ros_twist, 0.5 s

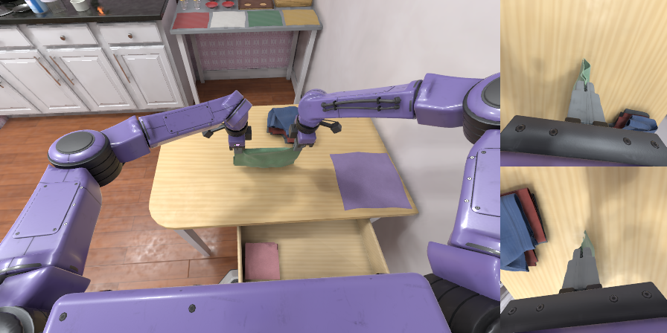R 559 -199 936, 11 0 -99, -99 1 -11, 2. L 560 15 937, 11 0 -99, 99 0 11, 3. Base. Head -3 58. Camera 120 -4 1523, 53 -3 -85, -5 -100 0

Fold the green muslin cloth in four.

right_twist: {linear: {x: -0.067, y: -0.003, z: -0.061}, angular: {x: -0.01, y: -0.22, z: 0.00}}
right_gripper: {position: 0.000}
left_twist: {linear: {x: -0.069, y: 0.002, z: -0.059}, angular: {x: 0.00, y: -0.22, z: 0.00}}
left_gripper: {position: 0.002}
cmd_vel: {linear: {x: 0.000, y: 0.000}, angular: {z: 0.000}}
head: {pan: 0.00, tilt: 0.00}
